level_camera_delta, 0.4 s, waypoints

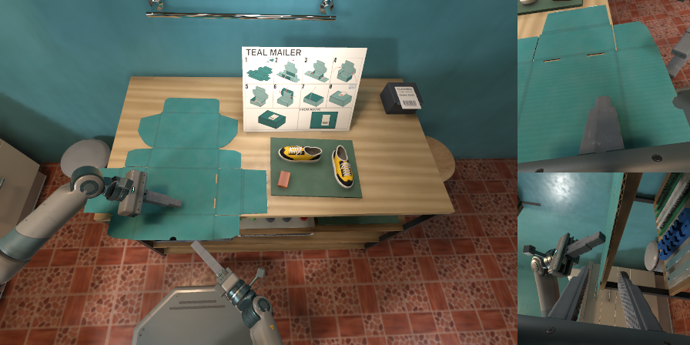R -155 829 158, -72 0 69, 0 100 0, 45. L -235 810 293, 71 70 3, 4 1 -100, 0. Base. Camera 830, 4 89 45, 100 -4 0

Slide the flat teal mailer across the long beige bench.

R500500500 L447452513499500501514 B500500500
